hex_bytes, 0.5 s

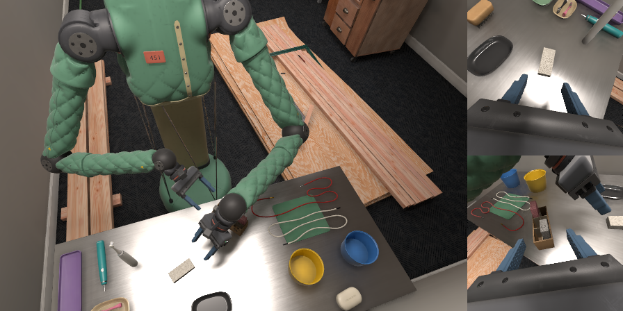R -98 942 437, 70 52 -48, -56 0 -83, 80. L -101 963 258, -52 75 -42, -62 1 79, 66. Camera 1063, 1 83 56, 100 -1 0

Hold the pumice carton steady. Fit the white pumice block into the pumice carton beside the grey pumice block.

6F174787F80080080045D7D882A9B97C07C880E65D
